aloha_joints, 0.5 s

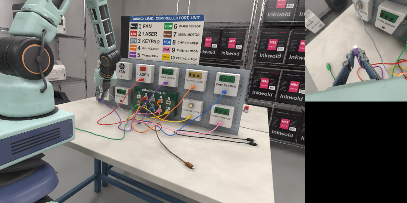R joints -4 26 0 130 -83 -32 38, 493 181 123, 36 55 -75, 83 -56 -1, 15. Torso joints 417. Base. Camera -257 -544 369, 85 46 -24, 49 -87 7
[-0.064, 0.458, 0.008, 2.269, -1.447, -0.554, 0.665, 0.11, 0.417, 0.000, 0.000, 0.000]

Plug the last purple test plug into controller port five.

[0.021, 0.299, -0.107, 2.401, -1.598, -0.421, 0.926, 0.00, 0.417, 0.000, 0.000, 0.000]
